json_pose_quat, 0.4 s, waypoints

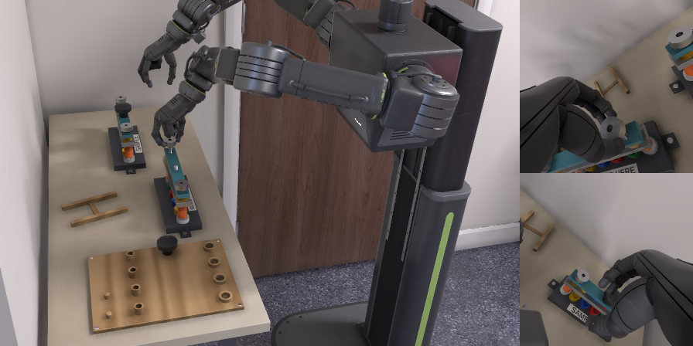R 494 -310 213, 0 0 -100, 100 0 0, 35, tips 13 15 104, 20 63 105, 5 63 105, -8 34 55, -18 33 50. L 493 -173 124, 0 1 -100, -96 -26 0, 23, tips 13 -20 104, 20 -55 106, 6 -56 105, -9 -36 47, -18 -35 43. Base. Camera 666 1125 856, -25 -81 -53, -96 27 4
{"right": {"position": [0.494, -0.310, 0.213], "rotation": [0.003, -0.706, -0.708, 0.000], "gripper": 0.035, "thumb": [0.013, 0.015, 0.104], "index": [0.020, 0.063, 0.105], "middle": [0.005, 0.063, 0.105], "ring": [-0.008, 0.034, 0.055], "little": [-0.018, 0.033, 0.050]}, "left": {"position": [0.493, -0.173, 0.124], "rotation": [0.003, -0.795, 0.607, 0.002], "gripper": 0.023, "thumb": [0.013, -0.020, 0.104], "index": [0.020, -0.055, 0.106], "middle": [0.006, -0.056, 0.105], "ring": [-0.009, -0.036, 0.047], "little": [-0.018, -0.035, 0.043]}, "base": [0.000, 0.000, 0.000]}

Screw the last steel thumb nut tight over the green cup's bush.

{"right": {"position": [0.494, -0.310, 0.214], "little": [-0.018, 0.033, 0.049]}, "left": {"position": [0.492, -0.172, 0.120], "rotation": [0.003, -0.797, 0.604, 0.002], "gripper": 0.009, "thumb": [0.015, -0.036, 0.101], "index": [0.019, -0.047, 0.103], "middle": [0.005, -0.049, 0.103]}}
